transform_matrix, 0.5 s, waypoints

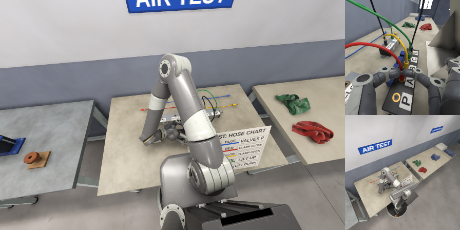R 369 -15 92, 23 -90 -37, -97 -24 -1, 3, tips 0 -16 160, 30 112 167, 0 10 161, -30 112 166. Base. Camera 9 145 849, 54 -9 -84, -16 -99 0
matrix: 0.081 -0.970 0.230 0.369 -0.364 -0.244 -0.899 -0.015 0.928 -0.011 -0.373 0.092; gripper: 0.003; thumb: 0.000 -0.016 0.160; index: 0.030 0.112 0.167; middle: 0.000 0.010 0.161; ring: -0.030 0.112 0.166
base: 0.000 0.000 0.000

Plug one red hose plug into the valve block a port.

matrix: 0.085 -0.970 0.228 0.365 -0.367 -0.243 -0.898 -0.017 0.926 -0.007 -0.377 0.087; gripper: 0.000; thumb: 0.000 -0.006 0.154; index: 0.030 0.111 0.168; middle: 0.000 -0.004 0.153; ring: -0.030 0.111 0.167
